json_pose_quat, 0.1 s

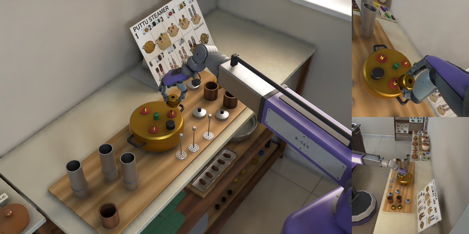R 752 192 166, 0 -1 -100, 64 77 0, 35, tips 14 21 122, 23 70 123, 7 71 123, -8 29 65, -17 31 57. Base. Camera -201 689 1148, 62 -33 -71, -48 -88 -1
{"arm": {"position": [0.752, 0.192, 0.166], "rotation": [0.003, 0.342, 0.940, -0.002], "gripper": 0.035, "thumb": [0.014, 0.021, 0.122], "index": [0.023, 0.070, 0.123], "middle": [0.007, 0.071, 0.123], "ring": [-0.008, 0.029, 0.065], "little": [-0.017, 0.031, 0.057]}, "base": [0.000, 0.000, 0.000]}

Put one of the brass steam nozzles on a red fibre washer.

{"arm": {"position": [0.740, 0.202, 0.157], "rotation": [0.000, 0.341, 0.940, -0.001], "gripper": 0.019, "thumb": [0.015, 0.041, 0.116], "index": [0.022, 0.061, 0.121], "middle": [0.006, 0.059, 0.120], "ring": [-0.008, 0.029, 0.063]}}
